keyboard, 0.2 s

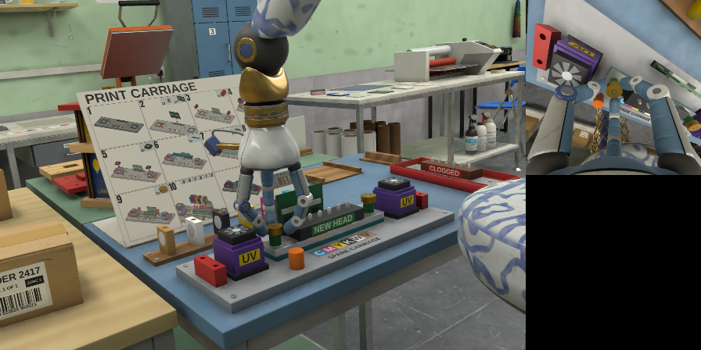R -4 253 710, -1 100 3, 82 -1 57, 26, tips 0 -20 146, 19 9 147, -19 13 147. Base. Camera 304, -2 24 97, 100 8 0

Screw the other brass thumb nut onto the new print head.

> r20 z4 index 1 1 0 middle 1 0 0
